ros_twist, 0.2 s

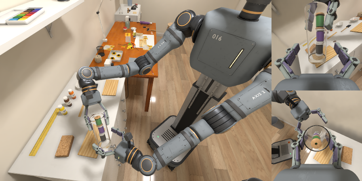R 644 -179 238, 24 74 -62, 95 -31 0, 62. L 654 -140 189, 33 -94 -9, -90 -28 -34, 106. Camera 687 118 743, -44 -51 -74, -77 64 2

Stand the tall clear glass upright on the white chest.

right_twist: {linear: {x: -0.003, y: -0.013, z: -0.004}, angular: {x: 0.00, y: 0.00, z: 0.00}}
right_gripper: {position: 0.049}
left_twist: {linear: {x: -0.046, y: 0.134, z: 0.010}, angular: {x: 0.00, y: 0.00, z: 0.00}}
left_gripper: {position: 0.106}
